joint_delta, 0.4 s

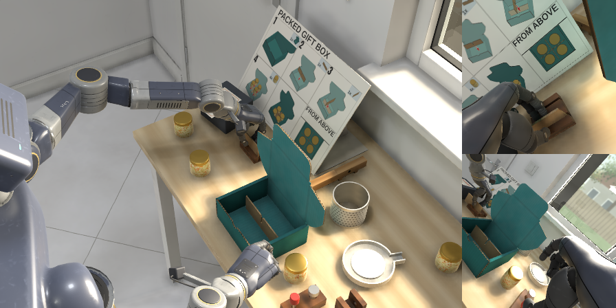R joints 81 103 -110 131 7 -23 90, 452 -188 981, 42 18 -89, 81 37 46, 45, tips 13 5 121, 15 88 122, 6 44 74, -10 40 67, -21 39 60. L joints 33 80 -96 52 69 -45 28, 704 258 842, 0 0 -100, -100 -1 0, 17, tips 15 -31 124, 24 -63 126, 6 -63 125, -10 -40 66, -21 -39 59. Torso joints 538. Base. Camera 60 -774 2104, 33 59 -74, 86 -50 -1

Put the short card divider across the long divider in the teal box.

R500500500500500500500501t500500500i500500500m500500500r500500499l500500500 L500499500500497502502492t500496500i500506500m500505500r500500500l500500500 B500500500
